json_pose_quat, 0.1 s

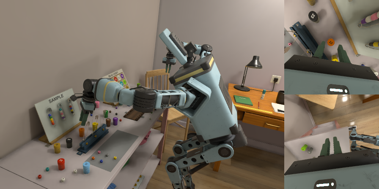R 380 -424 182, 1 -1 -100, -100 2 -1, 13. L 579 540 93, 18 19 -96, 73 -68 0, 42. Base. Camera -43 1348 677, 32 -87 -38, -92 -37 8
{"right": {"position": [0.380, -0.424, 0.182], "rotation": [0.000, 0.701, -0.713, 0.004], "gripper": 0.013}, "left": {"position": [0.579, 0.540, 0.093], "rotation": [0.054, -0.909, -0.395, -0.121], "gripper": 0.042}, "base": [0.000, 0.000, 0.000]}

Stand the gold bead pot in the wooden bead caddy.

{"left": {"position": [0.587, 0.602, 0.093], "rotation": [0.064, -0.896, -0.419, -0.129]}}
